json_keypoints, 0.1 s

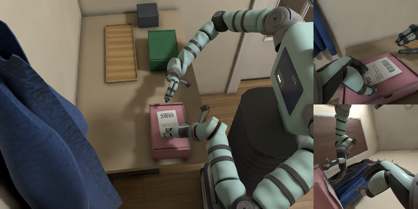R 463 -80 997, 39 86 -32, -9 38 92, 24, tips 13 21 104, 18 58 105, 4 58 105. L 434 31 948, 4 -57 -82, -98 -17 6, 46, tips 13 -10 105, 18 -69 105, 3 -69 105. Base. Camera 514 599 1881, -1 -59 -80, -100 2 -1
{"right": {"points": [416.1, -183.7, 1035.8, 465.3, -88.7, 977.2, 461.2, -71.8, 1017.8], "thumb": [12.8, 20.9, 104.1], "index": [18.1, 57.7, 105.0], "middle": [3.6, 57.6, 104.9]}, "left": {"points": [428.4, 99.6, 1046.5, 401.4, 25.7, 950.2, 466.1, 36.7, 946.0], "thumb": [12.5, -10.4, 104.8], "index": [17.5, -68.6, 105.4], "middle": [3.4, -69.1, 105.3]}, "base": [0.0, 0.0, 0.000]}

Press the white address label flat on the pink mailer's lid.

{"right": {"points": [417.5, -191.2, 1044.1, 465.1, -97.5, 982.1, 463.5, -80.2, 1022.8], "thumb": [12.8, 21.1, 104.1], "index": [18.2, 57.5, 105.4], "middle": [3.6, 57.6, 104.8]}, "left": {"points": [431.0, 100.3, 1044.0, 400.9, 25.9, 948.3, 468.6, 37.6, 942.8], "thumb": [12.4, -10.3, 104.7], "index": [17.6, -68.4, 105.4], "middle": [0.4, -74.2, 106.3]}, "base": [0.0, 0.1, 0.000]}
